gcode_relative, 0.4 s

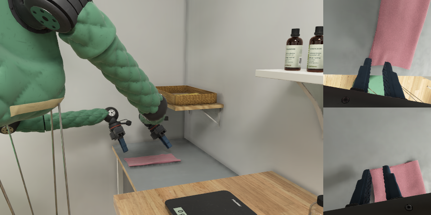R 898 11 849, 21 -60 -77, -51 -74 44, 21. L 701 159 849, 0 -51 -86, -50 -74 44, 21. Base. Camera -360 -895 1360, 78 60 -18, 61 -80 0

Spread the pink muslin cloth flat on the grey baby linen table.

T1 G91 G1 X3.1 Y3.5 Z5.4 A1.4 B-1.3 C0.3 S21.5
T2 G91 G1 X2.8 Y3.6 Z5.6 A1.2 B-1.1 C-0.1 S21.5
